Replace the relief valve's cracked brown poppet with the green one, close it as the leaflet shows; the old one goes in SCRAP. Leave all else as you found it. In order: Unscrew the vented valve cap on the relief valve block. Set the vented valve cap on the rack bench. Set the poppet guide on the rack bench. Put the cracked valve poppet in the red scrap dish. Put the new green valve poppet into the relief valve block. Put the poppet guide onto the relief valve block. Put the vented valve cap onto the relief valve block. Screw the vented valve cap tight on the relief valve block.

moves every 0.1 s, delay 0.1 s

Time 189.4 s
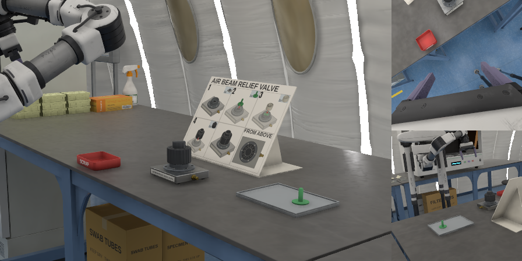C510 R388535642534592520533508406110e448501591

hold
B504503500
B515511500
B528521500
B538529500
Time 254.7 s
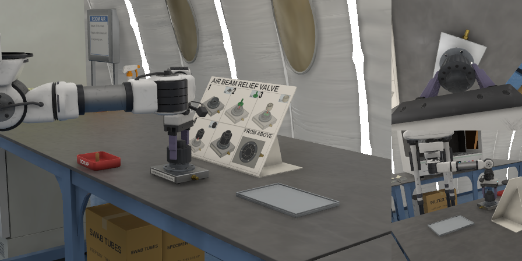C510 R490595677500600501442501419070e484539587

R499501500499537500500
R499501500499517500500
hold
R501500500500495500500
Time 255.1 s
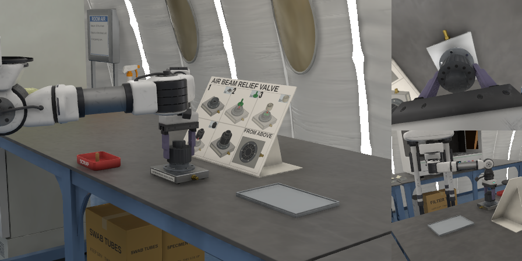C510 R489596678500600501413501451084e484538587

R501499500500474500500
R500499500500454500500
R500500500500443500500
R500500500500441500500
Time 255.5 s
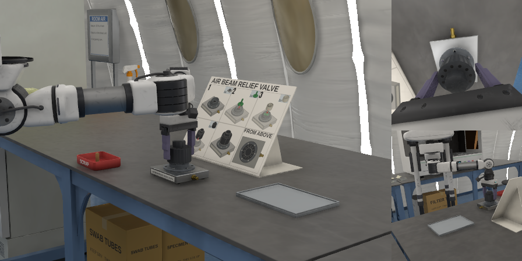C510 R489595678500600501441501419084e484538587

R500500500500441500500
R500500500500441500500
R500500500500441500500
R500500500500441500500
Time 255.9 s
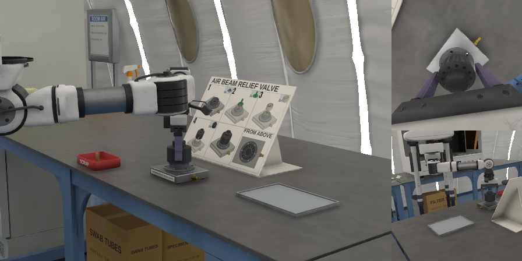C510 R490595677500600500520500402084e484539587

R500500500500441500500
R500500500500441500500
R500500500500442500500
R500500500500442500500
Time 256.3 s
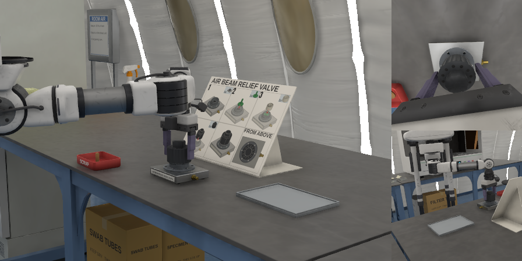C510 R490595677500600500586500449084e484539587

R500500500500441501500
R500500500500441501500
R500500500500441500500
R500500500501441500500
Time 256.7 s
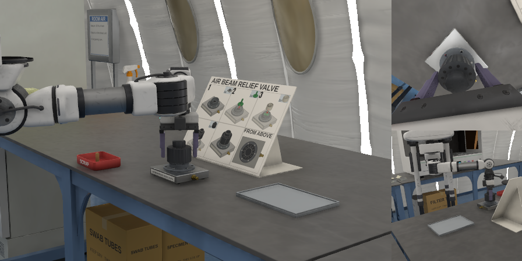C510 R490595677500600499596500529084e484539588

R500500500501441500500
R500500500500441500500e501506500
R500500500500441500500
R500501500500441500500
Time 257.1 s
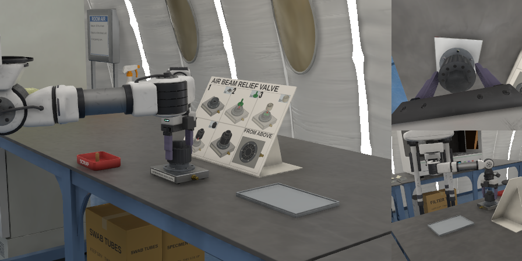C510 R490595677500600500543500590084e484540587

R500502500500441500500
R500500500500444500475
R500499500500459500500
R500499500500476500500
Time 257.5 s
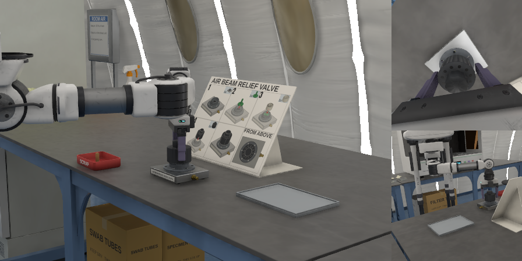C510 R490595677500600500465500594084e484540587

R500500500499490500500
hold
hold
R500500500500500500500
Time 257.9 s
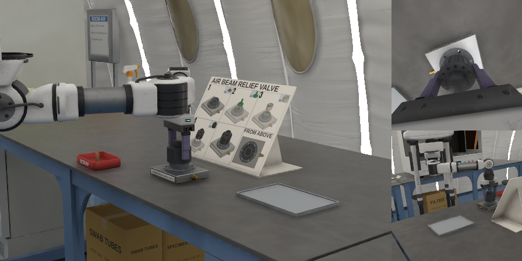C510 R490595677500600500452500588071e484540587

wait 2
R500500501500523500500
R500501501499546500500
R500501500499558500500
R500501500500559500500
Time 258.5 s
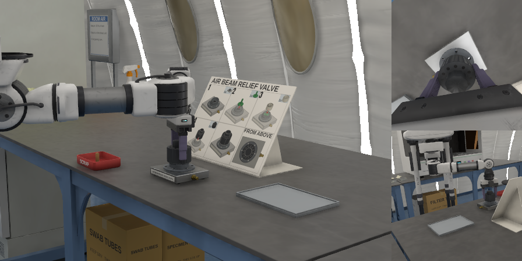C510 R490595677500600500491500600071e484540587

R500501500499559500500
R500501500499558500500
R500501500500558500500e500503501
R500501500500559500500
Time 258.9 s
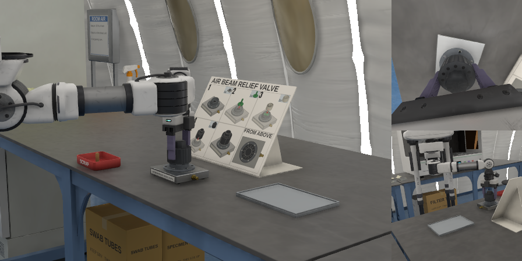C510 R490595677500600500567500574071e484539587

R500501500500559500500
R500501500500559500500
R500501500500559501500
R499501500500559501500
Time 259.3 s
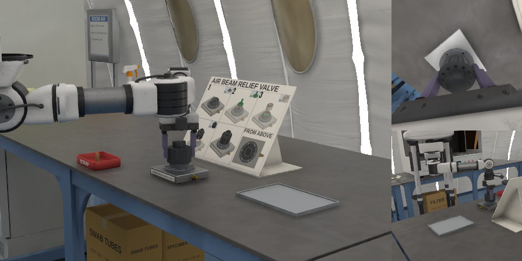C510 R490596678500600500600500501071e484539587

R499501500500558500500
R499501500500558500500e501504501
R499501500500558501500
R499501500500559500500
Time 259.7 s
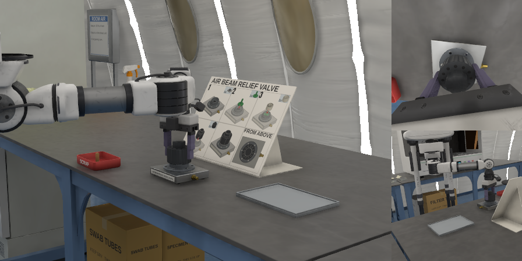C510 R490596677500600500568500427071e484540587

R499501500500559500500
R499501500500559500500
R499502500500559500500
R499502500500557500500
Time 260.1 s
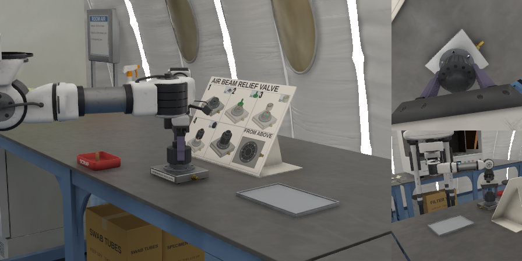C510 R490596677500600500492500400071e484540587

R499502500500551500500
R499502500500543500500
R499502501500532500500
R499502501500522500500
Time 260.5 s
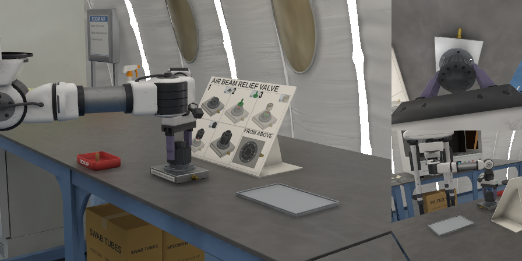C510 R490596677500600500432500427071e484539587

R499502501500512500500
hold
R499502500500503500500
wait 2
R500500500500500500500
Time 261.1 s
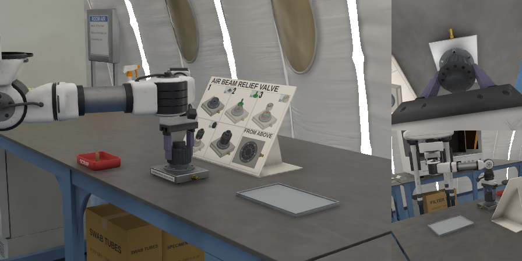C510 R490596677500600500423500436071e484539587

hold
hold
hold
R500500500500500500515
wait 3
R500499500
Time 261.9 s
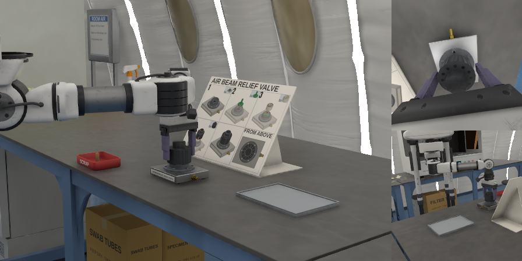C510 R490596677500600500423500436086e484539587

R500489500500502500500
R499476500500503500500
R499462501
R497455501500500500524
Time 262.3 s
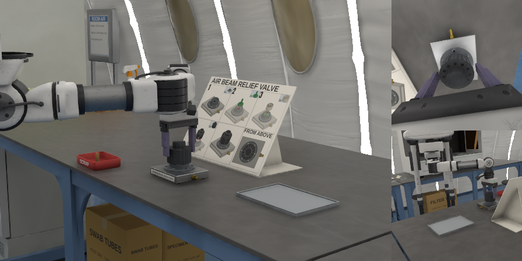C510 R490590677500600500422501438086e484535587

R491455503504500497500
R484460504509500493500
R478465506512500491500
R476467507513500490500
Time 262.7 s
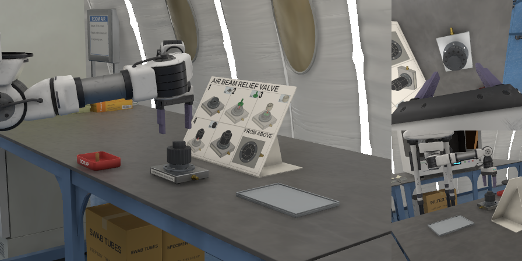C510 R485572679507599508422511438094e484526584

R478473506511500491500
R483479504509500493500
R490488503
R496495502
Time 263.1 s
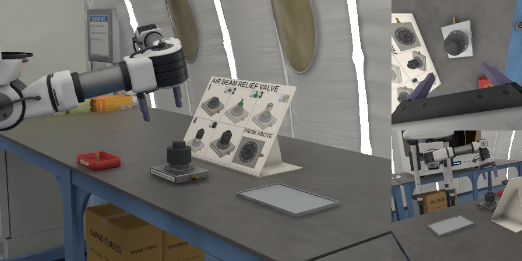C510 R477561681519596523425529441110e484521581

R500499500500500500500
hold
hold
hold
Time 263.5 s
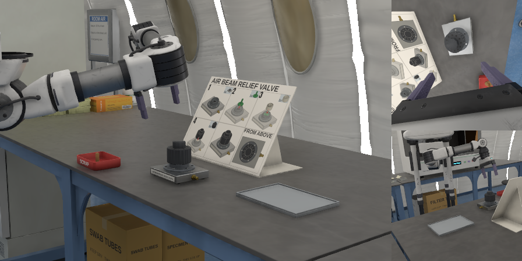C510 R476561681519595523425529441110e484520581

hold
hold
hold
hold
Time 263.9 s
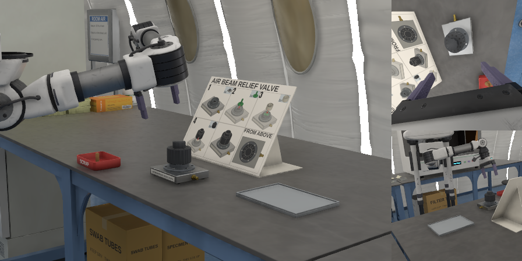C510 R476561681519595523425529441110e484520581

hold
hold
hold
hold
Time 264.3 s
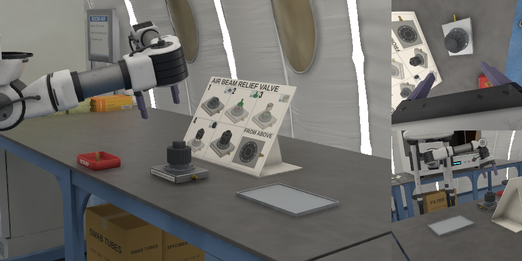C510 R476561681519595523425529441110e484520581

done
